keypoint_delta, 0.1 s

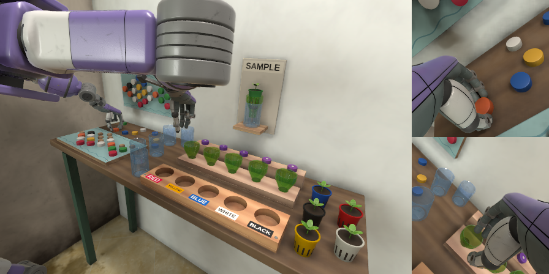R -73 222 663, 1 100 0, 32 0 95, 32, tips 15 23 124, 23 71 126, 6 70 125, -10 40 66. L -456 373 1042, 0 100 0, -56 0 -83, 28, tips 15 -25 124, 24 -68 125, 6 -68 125, -10 -41 66. Base. Camera 1189, 1 36 93, 100 -4 0

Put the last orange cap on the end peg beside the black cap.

R500500500499500496501500504t500500500i500500500r500500500 L500500500502500504497500496t500496499i500502499m500502499r500500499 B500500500
